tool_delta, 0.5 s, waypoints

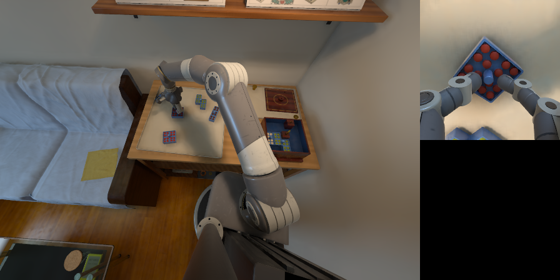R -219 730 601, -4 100 4, -61 -5 79, 21, tips 0 -24 176, 30 122 160, 0 20 178, -30 124 157. Base. Camera 788, 0 89 45, 100 0 0

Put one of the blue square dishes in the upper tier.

R499500506500500500479t500512497i500501499m500481494r500499501 B500500500
